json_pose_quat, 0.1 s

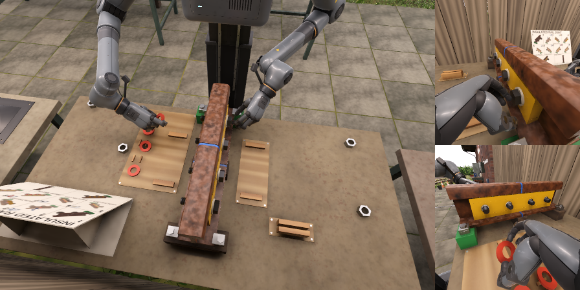R 341 -222 85, -43 39 -81, 65 76 2, 25, tips 16 18 108, 26 74 108, 6 45 63, -14 43 56. L 306 83 113, 0 -61 -79, -100 0 -1, 34, tips 16 -21 123, 26 -72 124, 6 -72 125, -13 -40 66. Base. Camera 840 87 795, -51 -8 -86, -15 99 0
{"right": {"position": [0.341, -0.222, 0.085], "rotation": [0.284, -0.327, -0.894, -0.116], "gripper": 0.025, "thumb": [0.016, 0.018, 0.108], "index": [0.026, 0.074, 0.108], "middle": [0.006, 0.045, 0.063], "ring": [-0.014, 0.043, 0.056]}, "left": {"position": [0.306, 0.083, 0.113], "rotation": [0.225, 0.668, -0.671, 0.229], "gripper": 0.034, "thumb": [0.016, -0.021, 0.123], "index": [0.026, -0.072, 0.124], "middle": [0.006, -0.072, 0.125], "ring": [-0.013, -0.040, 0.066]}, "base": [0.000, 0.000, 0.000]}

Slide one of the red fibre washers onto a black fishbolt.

{"right": {"position": [0.355, -0.199, 0.100], "rotation": [0.365, -0.387, -0.822, -0.200], "gripper": 0.010, "thumb": [0.018, 0.022, 0.107], "index": [0.026, 0.070, 0.107], "ring": [-0.013, 0.042, 0.056]}, "left": {"position": [0.306, 0.080, 0.113], "rotation": [0.227, 0.667, -0.672, 0.228], "gripper": 0.036, "index": [0.026, -0.077, 0.126], "middle": [0.006, -0.073, 0.125], "ring": [-0.013, -0.040, 0.067]}}
